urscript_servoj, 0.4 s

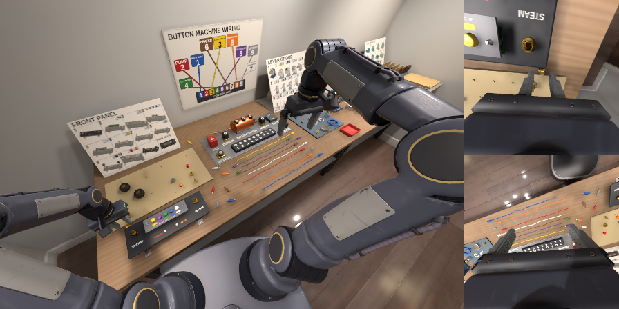R joints 25 2 19 82 -21 94 -8, 380 -366 355, 0 0 -100, 0 100 0, 110. L joints 10 22 -11 118 -26 35 16, 369 330 54, 0 0 -100, -27 96 0, 30. Torso joints 493. Base. Camera 46 -24 704, 62 -20 -75, -31 -95 0
servoj([0.4385, 0.0350, 0.3260, 1.4309, -0.3585, 1.6329, -0.1430]) # right
rq_move(0) # right
servoj([0.1763, 0.3861, -0.1959, 2.0631, -0.4491, 0.6174, 0.2770]) # left
rq_move(185) # left
set_torso([0.493])
set_base([0.000, 0.000, 0.0000])

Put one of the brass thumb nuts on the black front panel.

servoj([0.1949, 0.4730, -0.2154, 2.0694, -0.4696, 0.5183, 0.2920]) # left
set_base([0.000, 0.000, 0.0001])
